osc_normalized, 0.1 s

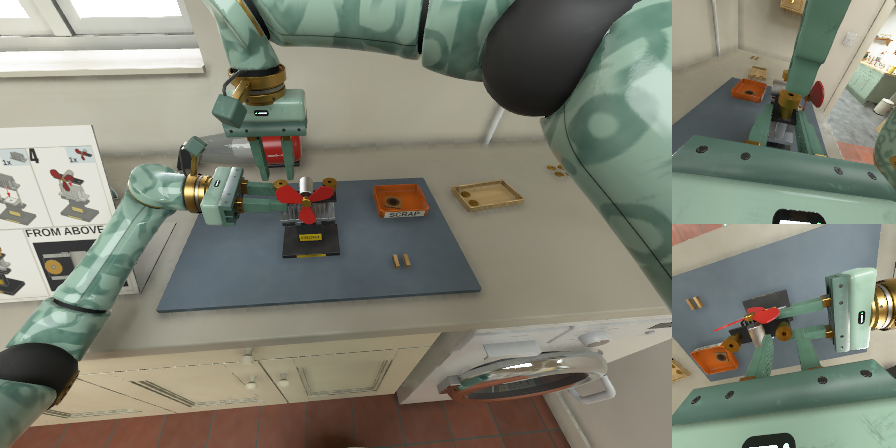R 517 62 1112, 1 0 -100, 3 100 0, 31. L 518 65 1053, 0 -99 -14, -100 0 1, 32. Base. Head -5 46. Camera 155 -6 1353, 69 -6 -72, -8 -100 0

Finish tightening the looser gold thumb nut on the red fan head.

[-0.003, -0.001, -0.001, 0.000, 0.000, 0.000, 0.43, 0.000, 0.000, 0.000, 0.000, 0.000, 0.000, 1.00, 0.000, 0.000, 0.000, 0.000, 0.000]
